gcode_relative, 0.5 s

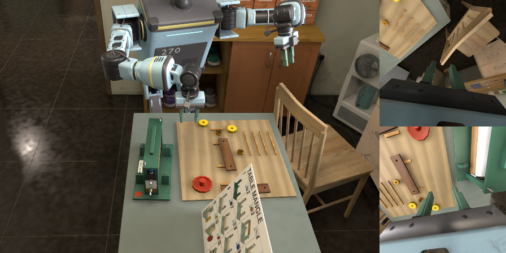R 565 -109 191, 0 0 -100, -25 -97 0, 47. L 446 385 310, 31 15 -94, -42 91 1, 33. Base. Camera 1631 -495 1128, -71 26 -65, 32 95 4

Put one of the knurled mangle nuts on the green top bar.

T1 G91 G1 X-43.1 Y113.2 Z-69.4 A0.2 B-0.1 C3.2 S46.6
